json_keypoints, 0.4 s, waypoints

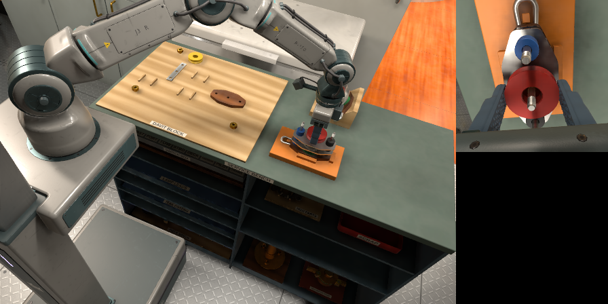R 428 -567 902, -1 -5 -100, 100 -4 -1, 56. Base. Camera -315 -535 1585, 62 20 -76, 38 -92 7
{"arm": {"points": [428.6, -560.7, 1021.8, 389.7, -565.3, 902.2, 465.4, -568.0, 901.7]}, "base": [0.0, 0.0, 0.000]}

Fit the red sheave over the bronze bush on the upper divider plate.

{"arm": {"points": [427.7, -565.7, 1019.8, 394.6, -565.1, 899.8, 460.4, -567.5, 899.7]}}
